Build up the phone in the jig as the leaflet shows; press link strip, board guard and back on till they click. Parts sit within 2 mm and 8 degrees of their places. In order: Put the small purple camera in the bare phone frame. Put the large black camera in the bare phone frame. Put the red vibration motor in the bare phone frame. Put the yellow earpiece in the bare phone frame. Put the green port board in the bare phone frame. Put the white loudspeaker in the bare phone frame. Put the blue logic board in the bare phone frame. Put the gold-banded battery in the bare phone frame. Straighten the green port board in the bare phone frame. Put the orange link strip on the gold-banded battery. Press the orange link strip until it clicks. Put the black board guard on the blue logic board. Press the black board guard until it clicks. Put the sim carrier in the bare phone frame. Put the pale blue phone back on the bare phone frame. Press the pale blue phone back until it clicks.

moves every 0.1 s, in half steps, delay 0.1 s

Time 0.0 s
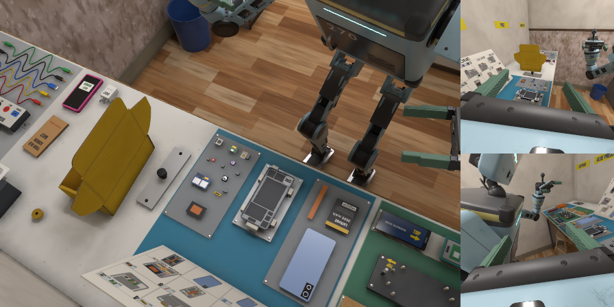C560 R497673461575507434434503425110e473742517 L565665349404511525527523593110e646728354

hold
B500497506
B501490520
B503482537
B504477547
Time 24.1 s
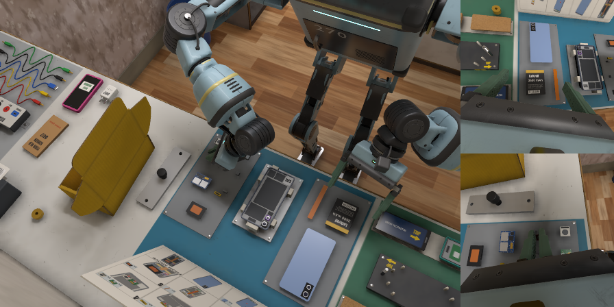C560 R463740385439577520530499595008e457672433 L549722339456576453427500568110e640718359

R513466482500448500500
R518472475500446500500
R522480471500444500500
R526486468500444500500e494478513
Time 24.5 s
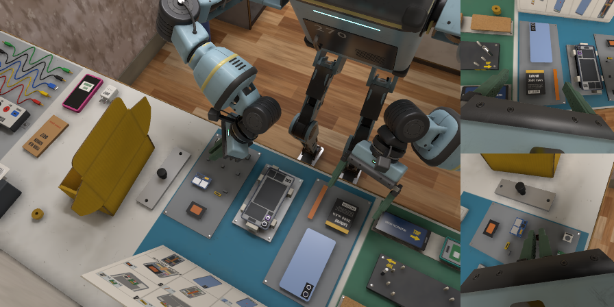C560 R466734380436577494490499599008e454665437 L549722339456576453427500568110e640718359

R527492466500444500500e494480513
R527496466500444500500e492488514
R528500467500444500500e489494515
R529500465500444500500e489496515
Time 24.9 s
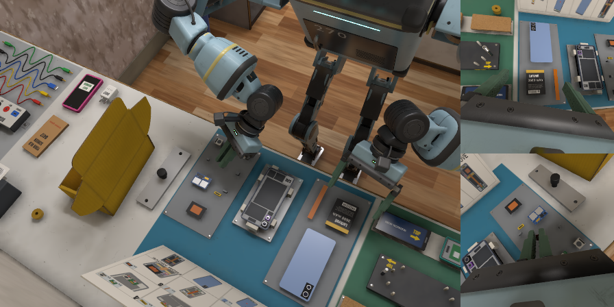C560 R472732373444577468449499586008e452661440 L549722339456576453427500568110e640718359

R528500467500446500500e485496519
R530502468500444500500e485502518
R531498466498444499500e485502519
R530502468499444497500e485504519
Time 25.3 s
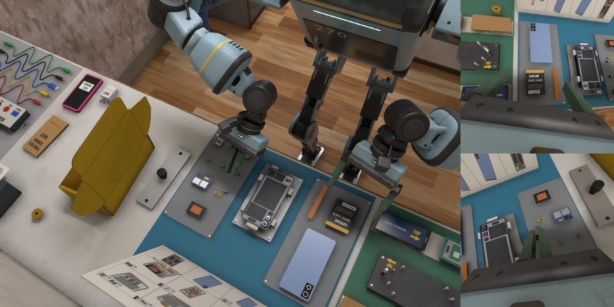C560 R479732365462577448418499557008e449661444 L549722339456576453427500568110e640718359

R530500468500444500500e485502519
R528498467500444500500e489502515
R529502469500446500500e494500508
R530500468500444500500
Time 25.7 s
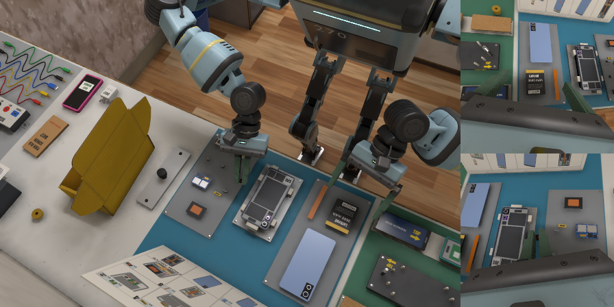C560 R485732358488577437402499519008e446661447 L549722339456576453427500568110e640718359

R532500468500442500500
R529502471501446498500
R524500476501452498500e515484487
R523498478500458500500
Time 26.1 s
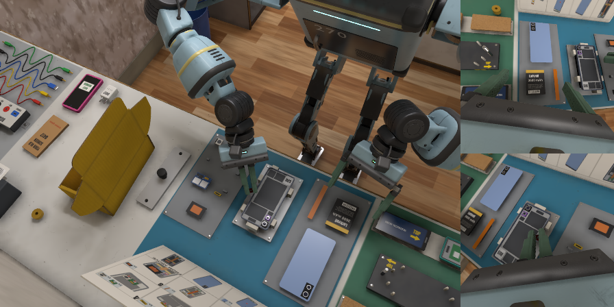C560 R492733352515577438403501478008e447661447 L549722339456576453427500568110e640718359

R523498478497458501500e498532490
R523502480500458500500e487570494
R521502479500458500500e492586490
R524504476500454500500e506586478
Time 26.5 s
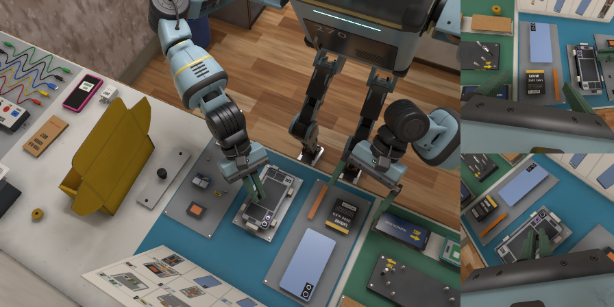C560 R497732347533577445414501449008e447666444 L549722339456576453427500568110e640718359

R527504475500448500500
R526510477502450501500
R523506480500456500500
R517514488500468500500
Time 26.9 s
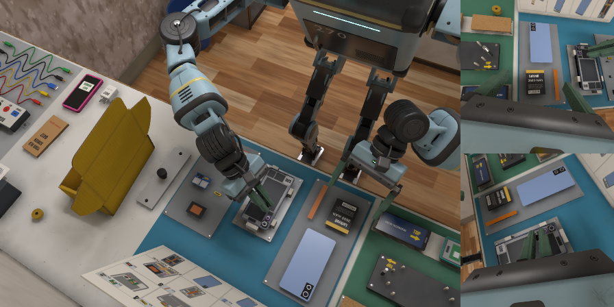C560 R502733341551577461438501421008e452682437 L549722339456576453427500568110e640718359

R508516493497480501500
R503514497497490501500
R501508498500496500500
hold
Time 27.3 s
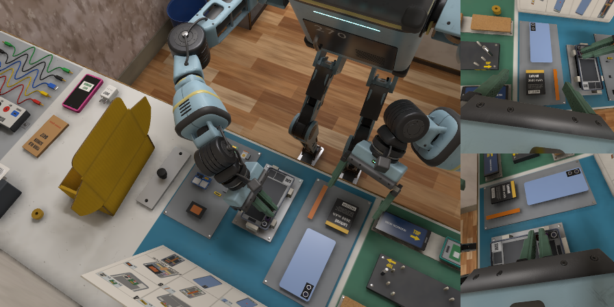C560 R504736340556577468450501414008e457687433 L549722339456576453427500568110e640718359

R500502500
hold
hold
R500504500
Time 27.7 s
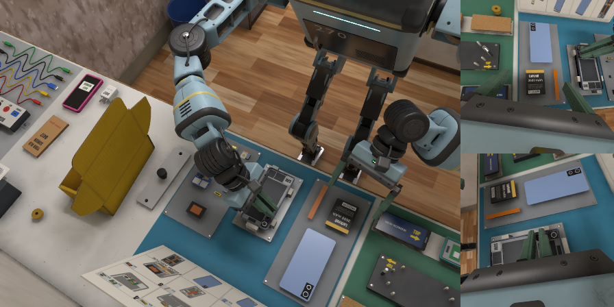C560 R504736340556577468450501414008e457687432 L549722339456576453427500568110e640718359

R500506500
R500508500
R500506500
R500504500
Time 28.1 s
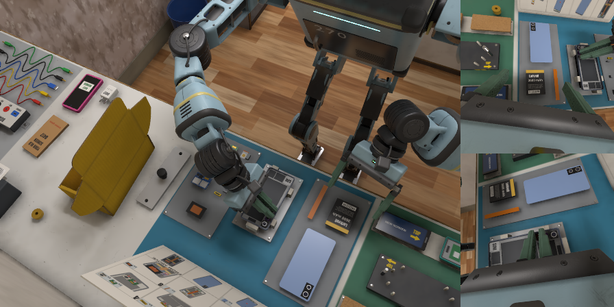C560 R504738340556577468450501414008e457688432 L549722339456576453427500568110e640718359

R500502500
hold
hold
R500502500500500500504
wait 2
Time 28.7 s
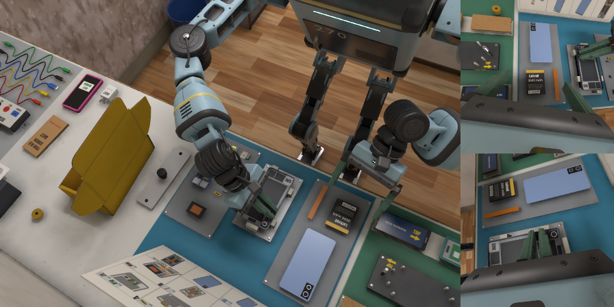C560 R504738340556577468450501414008e457688432 L549722339456576453427500568110e640718359

hold
hold
hold
R497488501500508500500
R490476502500516500518
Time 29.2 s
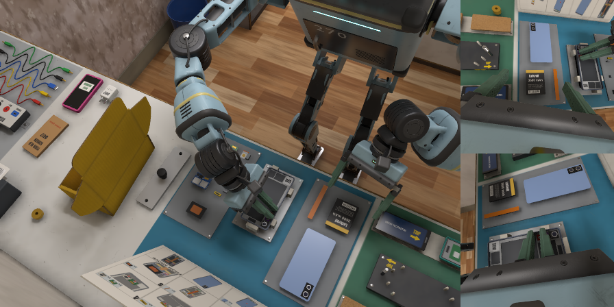C560 R504738340556577468449501414012e457688432 L549722339456576453427500568110e640718359

R477472507499530502500
R465478515499544502500
R456486519498552499500
R451494521498556499500
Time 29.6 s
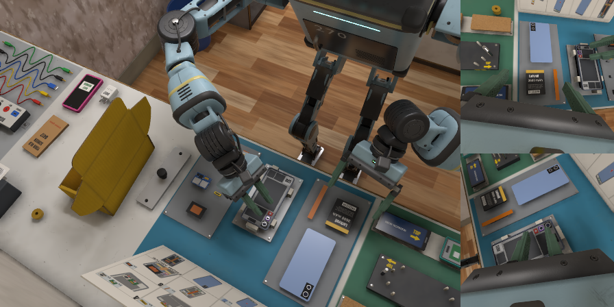C560 R498733342544577454428500430030e451681439 L549722339456576453427500568110e640718359

R451498521499556497500
R453498520499554497500e488438527
R455500521500552500500e489464524
R453498520500552500500e485494524
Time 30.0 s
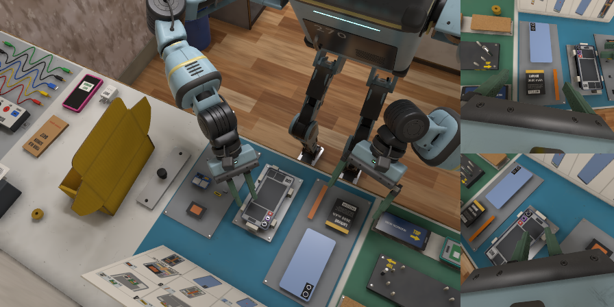C560 R488732347523576439406500465030e445670447 L549722339456576453427500568110e640718359

R448502522501556498500e486500520 Le498500499
R447500524500558500500
R448498522497560501500
R450516523498560499500
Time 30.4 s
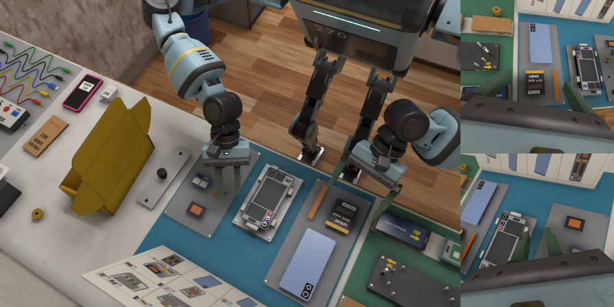C560 R476732352496576435400500506030e442668452 L549722339456576453427500568110e640718359

R456518519498556499500e505512489
R468526516500550500500e513514477
R480530511500540500500e513516477
R491528505500526500500e511514481
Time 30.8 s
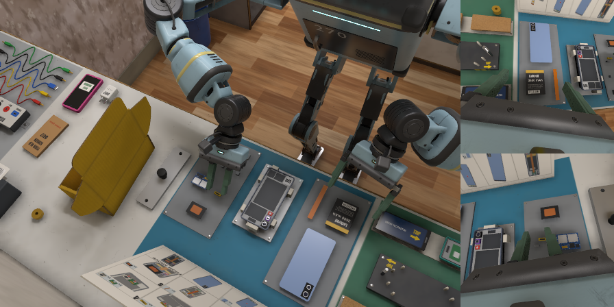C560 R468737356471576441411500545030e443672450 L549722339456576453427500568110e640718359

R497520501499516502500
R500516500
R500508500
hold
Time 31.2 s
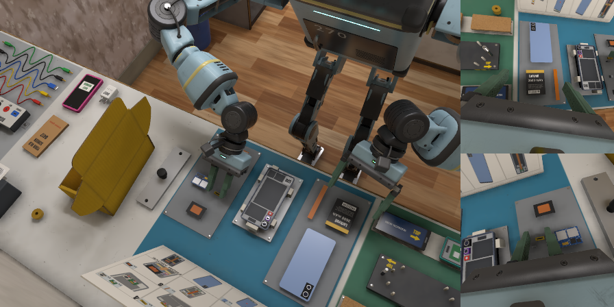C560 R467741356464575444416500554030e445674446 L549722339456576453427500568110e640718359

hold
R499504502501500498497
R497508501501502498500
R497510501
R500512500502502501500
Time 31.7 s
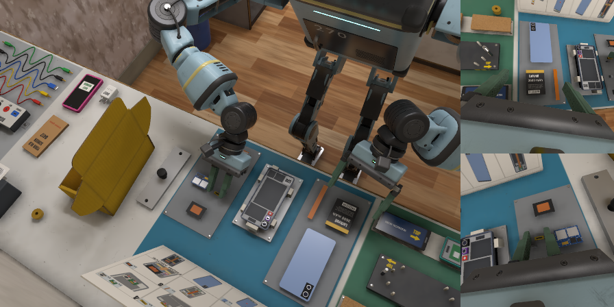C560 R467742357465575445416500554027e444675446 L549722339456576453427500568110e640718359

R500512500
R500510500500500500500
R500506500
hold
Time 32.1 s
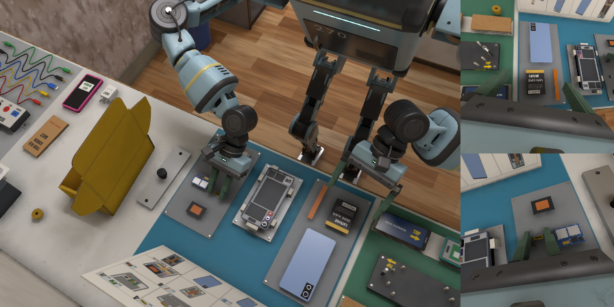C560 R467745357464576446416500555027e445677446 L549722339456576453427500568110e640718359

hold
R500500500500500500497
hold
R500500500500500500497
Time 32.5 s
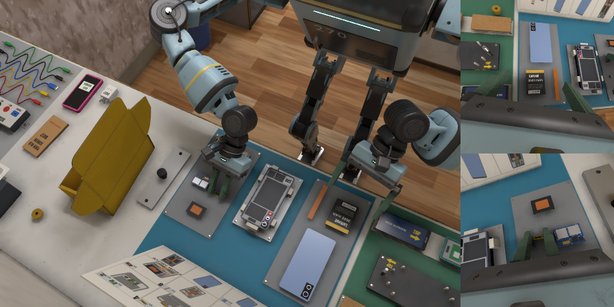C560 R467745357464576445416500555024e445677446 L549722339456576453427500568110e640718359

hold
R500500500500500500497
hold
R500498500
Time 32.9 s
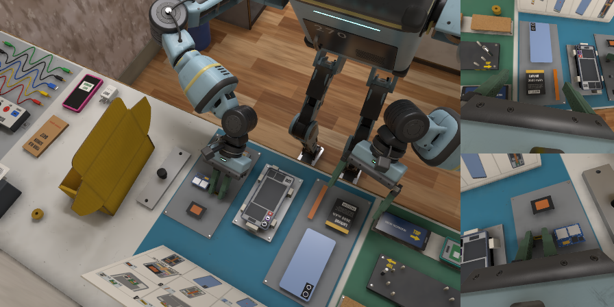C560 R467745357464576445416500555020e445677446 L549722339456576453427500568110e640718359

R500484500
R503466499
R511452490500498500500e507468494
R523446478
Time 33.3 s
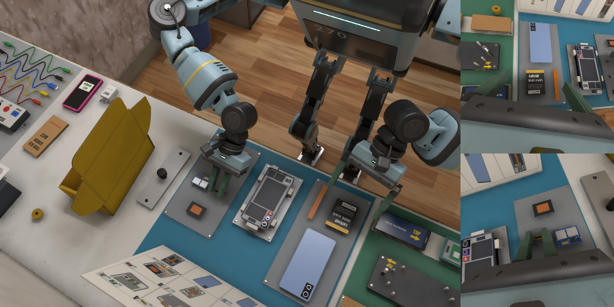C560 R467740356464576445416500555020e445675446 L549722339456576453427500568110e640718359

R540458461500498500500
R554476450500496500500
R562490442500496500500
R562498441500496500500e554506445
